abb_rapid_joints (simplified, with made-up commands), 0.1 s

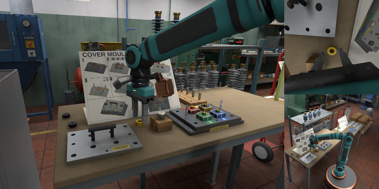R joints -6 -6 117 0 69 96, 568 56 36, 0 0 -100, 100 0 0, 45. Base. Camera 81 434 315, 75 -60 -30, -62 -78 1
MoveAbsJ [-6.3,-6.2,117.3,-0.1,68.9,96.5], v10, fine, tool0;
g_MoveTo 45.4;
Set_base [0.0,0.0,0.0];

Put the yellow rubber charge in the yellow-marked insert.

MoveAbsJ [-6.3,-6.0,117.6,-0.1,68.4,96.5], v20, fine, tool0;
Set_base [0.0,-0.1,0.0];
